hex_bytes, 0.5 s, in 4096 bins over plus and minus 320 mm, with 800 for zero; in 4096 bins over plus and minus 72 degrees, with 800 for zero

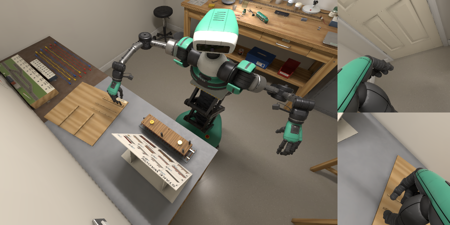R -381 831 662, 0 100 -1, -53 -1 -85, 11, tips 15 28 124, 15 65 125, 7 43 74, -10 40 66, -22 39 59. L 525 797 321, 0 100 1, 26 -1 97, 96, tips 15 12 123, 21 -106 124, 4 -106 125, -13 -107 122, -28 -104 102. Base. Camera 1826, -5 84 55, 100 5 0

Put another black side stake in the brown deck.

55A79091C8048067BAE13800800800800800800800800800800800800800800800800800800800800800000800800800800800800800800800800800800800800800800800800
